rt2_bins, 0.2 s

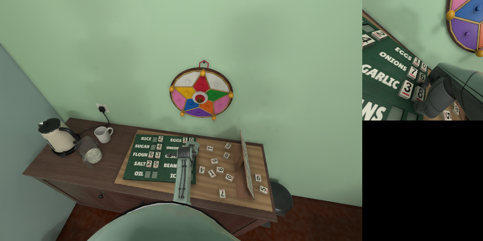R 576 -228 50, -6 -12 -99, 85 -52 1, 22, tips 20 28 148, 20 84 150, 8 54 76, -14 52 67. Base. Head -16 49. Camera 104 -22 968, 63 -19 -75, -28 -96 0

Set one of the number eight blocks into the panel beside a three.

0 128 128 131 128 128 128 240 128 128 128 128 128 128 128 128 128 128 128 128 128 128 128 128 128
